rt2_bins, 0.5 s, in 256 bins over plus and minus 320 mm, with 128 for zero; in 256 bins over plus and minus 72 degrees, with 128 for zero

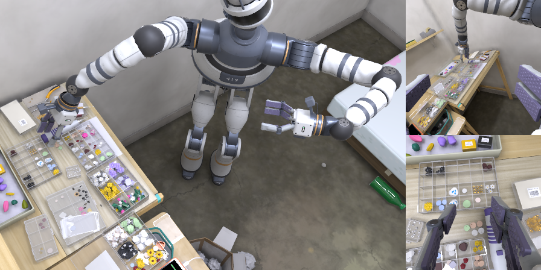R 426 -582 80, 34 -43 -84, -79 -62 0, 53. L 356 89 298, -11 -98 -15, -90 16 -41, 120. Camera 1114 -130 1285, -55 4 -83, -12 98 13

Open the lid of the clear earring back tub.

0 151 144 126 126 130 113 142 128 128 128 128 128 128 0
